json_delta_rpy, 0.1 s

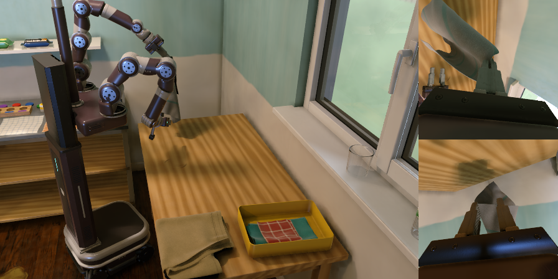R 356 -168 163, 71 52 -47, -60 80 -1, 33. L 461 -44 473, 58 -33 -74, 60 -44 67, 3. Base. Camera -583 -1749 1074, 54 69 -49, 79 -61 1

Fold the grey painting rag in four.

{"left": {"grip": 0.05}}
